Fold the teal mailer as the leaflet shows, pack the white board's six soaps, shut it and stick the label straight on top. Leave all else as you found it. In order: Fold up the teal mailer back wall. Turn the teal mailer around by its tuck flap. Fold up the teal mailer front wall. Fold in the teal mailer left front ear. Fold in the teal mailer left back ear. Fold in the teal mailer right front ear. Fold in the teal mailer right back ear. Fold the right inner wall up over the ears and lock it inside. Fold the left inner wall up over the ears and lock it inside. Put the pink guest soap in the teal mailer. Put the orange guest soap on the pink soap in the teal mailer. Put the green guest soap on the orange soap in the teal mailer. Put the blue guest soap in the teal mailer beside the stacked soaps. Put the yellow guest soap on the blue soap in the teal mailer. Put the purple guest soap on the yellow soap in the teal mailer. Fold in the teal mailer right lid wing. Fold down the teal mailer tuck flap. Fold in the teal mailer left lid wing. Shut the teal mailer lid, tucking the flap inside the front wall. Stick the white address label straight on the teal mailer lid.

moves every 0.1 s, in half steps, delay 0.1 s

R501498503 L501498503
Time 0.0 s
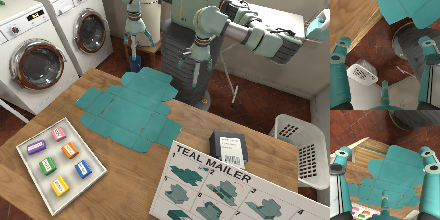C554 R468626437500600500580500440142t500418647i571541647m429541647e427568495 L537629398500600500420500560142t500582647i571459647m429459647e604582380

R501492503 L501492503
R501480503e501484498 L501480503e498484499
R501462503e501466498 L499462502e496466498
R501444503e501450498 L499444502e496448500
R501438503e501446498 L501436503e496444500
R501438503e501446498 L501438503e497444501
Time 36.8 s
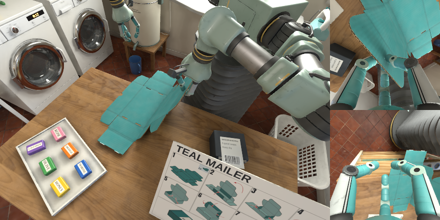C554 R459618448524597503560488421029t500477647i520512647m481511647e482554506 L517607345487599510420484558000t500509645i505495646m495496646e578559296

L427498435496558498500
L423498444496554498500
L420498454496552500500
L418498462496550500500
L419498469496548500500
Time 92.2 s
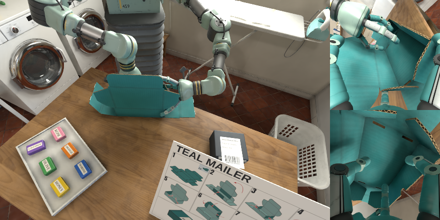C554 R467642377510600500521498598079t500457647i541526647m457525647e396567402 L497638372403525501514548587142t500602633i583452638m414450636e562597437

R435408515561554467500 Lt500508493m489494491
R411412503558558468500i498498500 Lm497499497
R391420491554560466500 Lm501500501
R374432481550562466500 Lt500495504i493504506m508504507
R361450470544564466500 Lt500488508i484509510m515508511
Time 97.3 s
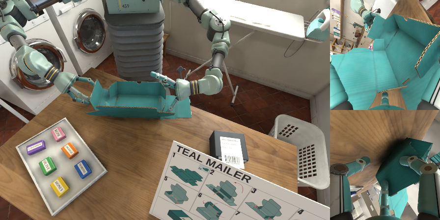C554 R422645370578561487562423514070t500457647i537521647m463521647e336592434 L494638371403526500512548587142t500609627i596445629m404445628e562597437

R564466500500494469500
R568470502499494475500
R568472502499496484500 Lm501501501
R565478503e530500470 L500496504
R563480504500502500500i500501500
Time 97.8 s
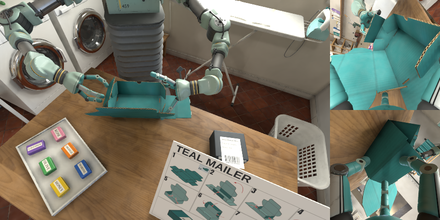C554 R437639370588547490548414516070t500457647i537521647m463521647e341597430 L493638371403526500513548587142t500609627i596445629m404445628e562597437

R556484503499504511500 Lm502501501
R551486505498504521500i500501500 Li499500500
R543488503498504526500 Lt500496503i495503504m505503504
R538488505500506527500 L500498504t500495504i494503505
R525490503499504520500t500501500 L501498503t500494505i494503505m503502503
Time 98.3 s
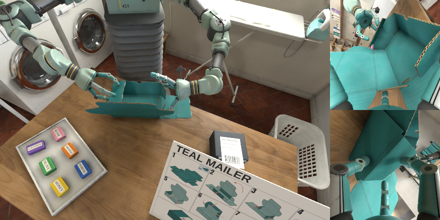C554 R447637370580558488559421515071t500455647i537522647m463521647e347588422 L494638371403526499512548587142t500608628i592447632m407447631e562597437

R514492503t500502500 L503500504t500494505i495503504m503502503
Rt500503499i501499500
Rt500504499 L500500504t500494504i497502502m504503503
Li497502502m504503504
Rt500504500 L501500503
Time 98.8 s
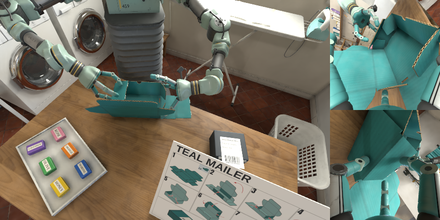C554 R449637370577562487563424514071t500455646i537522647m463521647e349585421 L494638371403526500513548587142t500604631i586450636m409447632e562597437

R503498504t500505500 Lt500494504i496502502m506505504
hold
Lt500496503i499500500m506504504
Lt500497502i502499498m504502502
Lt500498502i504498498m502501502
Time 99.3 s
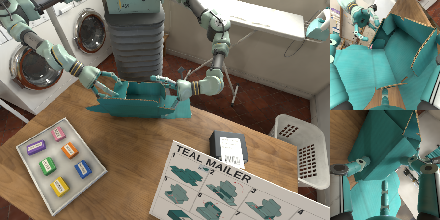C554 R449637370577562487563424514070t500457647i537522647m463521647e349585421 L495639371404526500513548587142t500602632i583452637m411449633e562597437

hold
Rt500504499 Lt500499501i503499498m501501501
Li502499499m501501501
L499496502t500499500i502499498m501500500
Ri500499500 L500496500t500503498i505497497m497498499
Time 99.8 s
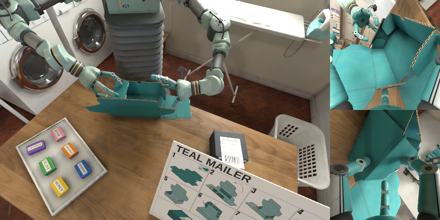C554 R449637370577562487563424514070t500458646i537522647m463521647e349585421 L495639371404526500513548587142t500603632i588449635m411449633e562597437

L496496498t500505496i507496495m495497496
Rt500503500 L491498500t500505496i506496495m494497496
L487500500t500504497
L486500502t500502498m501500500
Rt500501500 L488498503i496503503m505503504
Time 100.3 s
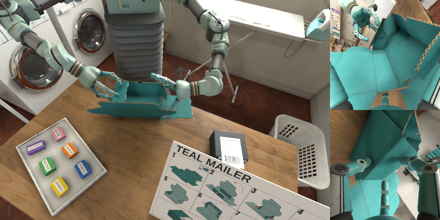C554 R449637370578562487563424514068t500459646i537521646m463521647e349585421 L493639370403526500513548587142t500610627i595445629m404445629e561597436

L491496505t500499500m501500500
Rt500500501 L496494505i495503503m499499499
L498492504t500498501i499500501m501501501
Rt500501500 L501490503t500491507i488506509m514508511
Ri500501500 Lt500483511i476514514m527516517
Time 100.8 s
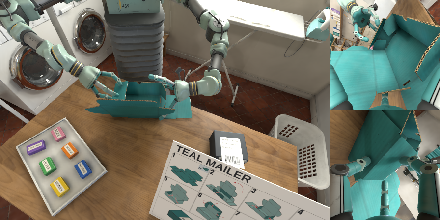C554 R449637370577562487563424514070t500457647i537521646m463521647e349585421 L493638370403526500513548587142t500608627i589449634m407446630e561597436

Lt500477513i468519515m534520519
L497496505t500483509m525515513
Lt500479511i481511505m524514510
Lt500486509i496502502m514509506
Ri500499500 Lt500486509i502499501m508507505
